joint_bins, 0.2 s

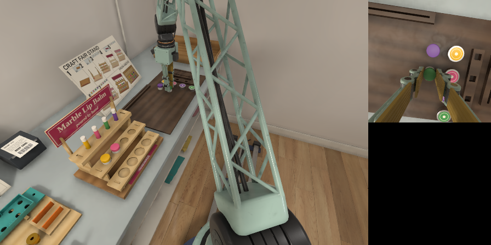R joints 23 46 86 0 49 -53, 839 -344 847, 0 0 -100, 50 -87 0, 33. Torso joints 10. Base. Head -38 44. Camera 45 160 1443, 57 -44 -70, -61 -79 0

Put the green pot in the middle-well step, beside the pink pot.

128 128 128 128 128 128 33 128 128 128 128 128 128
